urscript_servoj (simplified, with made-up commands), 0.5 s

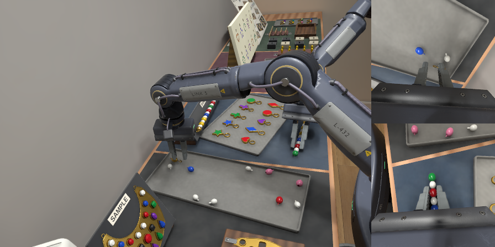R joints 37 35 57 125 -26 34 -57, 350 -46 856, -3 57 -82, 100 4 0, 15. L joints -22 59 -39 49 16 76 108, 646 163 890, 4 -5 -100, 93 37 2, 22. Torso joints 427. Base. Camera 205 719 1440, 49 -69 -53, -85 -50 -14
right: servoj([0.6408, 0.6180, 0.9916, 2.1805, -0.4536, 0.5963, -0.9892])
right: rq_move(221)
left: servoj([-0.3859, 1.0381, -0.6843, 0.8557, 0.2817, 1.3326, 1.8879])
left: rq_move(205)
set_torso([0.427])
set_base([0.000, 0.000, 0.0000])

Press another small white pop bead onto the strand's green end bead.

right: servoj([0.6384, 0.6186, 0.9890, 2.1810, -0.4557, 0.5939, -0.9877])
right: rq_move(255)
left: servoj([-0.2935, 1.1422, -0.7241, 0.6253, 0.3513, 1.4328, 2.2329])
set_base([0.000, 0.000, -0.0001])
